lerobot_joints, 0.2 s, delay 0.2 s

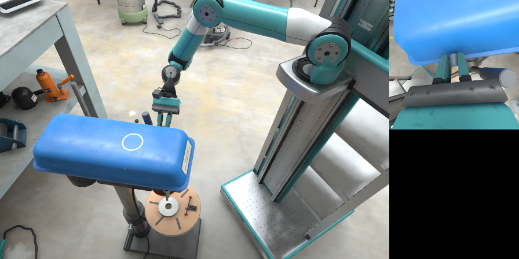R joints 50 79 84 -59 19 98, 676 -293 948, 51 65 -56, 79 -62 0, 18. Torso joints 872. Camera 888 263 1669, -33 -53 -78, -87 49 3
{"j1.pos": 50.0, "j2.pos": 78.8, "j3.pos": 84.0, "j4.pos": -59.1, "j5.pos": 19.1, "j6.pos": 98.2, "grip.pos": 19, "t1.pos": 872.1}

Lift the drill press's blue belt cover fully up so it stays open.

{"j1.pos": 47.8, "j2.pos": 70.0, "j3.pos": 90.9, "j4.pos": -57.7, "j5.pos": 18.6, "j6.pos": 100.6, "grip.pos": 0, "t1.pos": 872.4}
